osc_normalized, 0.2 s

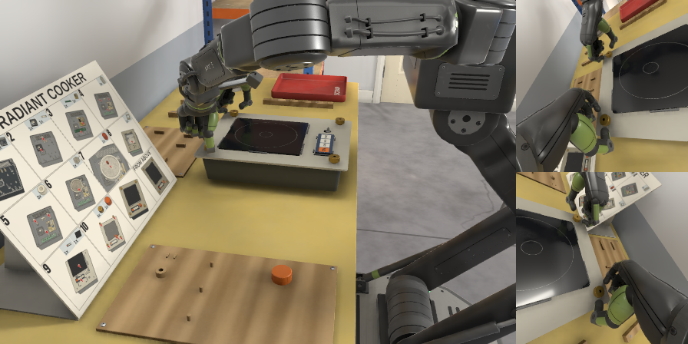R 502 -112 73, -1 -1 -100, 71 70 -1, 20, tips 17 22 107, 17 71 108, 7 44 74, -10 41 65, -22 40 59. L 508 103 74, -1 0 -100, -42 91 0, 21, tips 17 -22 106, 17 -72 108, 6 -44 74, -10 -40 66, -22 -40 58. Base. Camera 230 984 506, 16 -87 -47, -98 -18 0

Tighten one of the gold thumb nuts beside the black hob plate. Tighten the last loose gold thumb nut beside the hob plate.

[0.004, 0.002, 0.001, 0.004, -0.009, 0.268, 0.57, 0.000, 0.000, 0.000, 0.000, 0.000, 0.000, 0.000, 0.000, 0.000, 0.000, 0.001, 0.006, 0.000, 0.000, 0.000, -0.001, 0.005, 0.003, 0.001, 0.001, 0.278, 0.58, 0.000, 0.000, 0.000, 0.000, 0.000, 0.000, 0.000, 0.000, 0.000, 0.000, 0.000, 0.000, -0.001, 0.001, 0.007, 0.000, 0.000, 0.000]
